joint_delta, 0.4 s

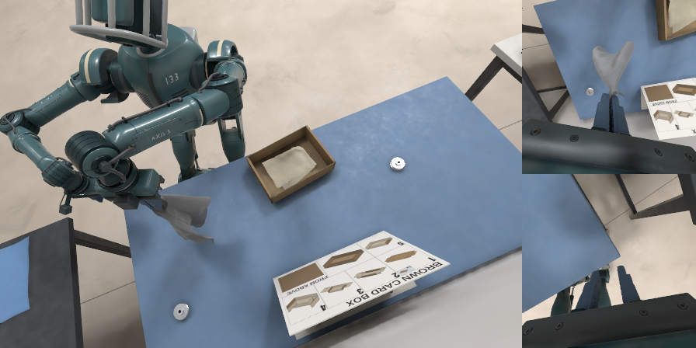R joints 88 54 -84 110 -90 94 51, 431 -231 932, 0 0 -100, 9 -100 0, 28. L joints 124 12 -95 48 110 -112 39, 541 119 1214, 7 3 -100, -2 100 3, 3. Torso joints 347. Base. Camera 724 438 1776, -41 -12 -90, -5 99 -11

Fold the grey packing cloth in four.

R499500499500499499500500 L504487496517495530383502 T501 B500500500
